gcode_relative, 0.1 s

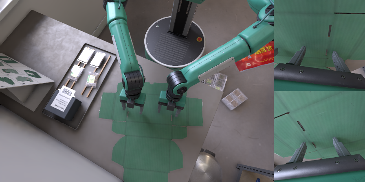R 848 2 805, 37 6 -93, -17 99 0, 75. L 792 166 807, 38 6 -92, -16 99 0, 75. Base. Camera 967 138 1588, -26 -19 -95, -41 91 -7

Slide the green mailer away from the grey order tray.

T1 G91 G1 X1.1 Y0.0 Z-4.2
T2 G91 G1 X0.9 Y0.0 Z-3.6
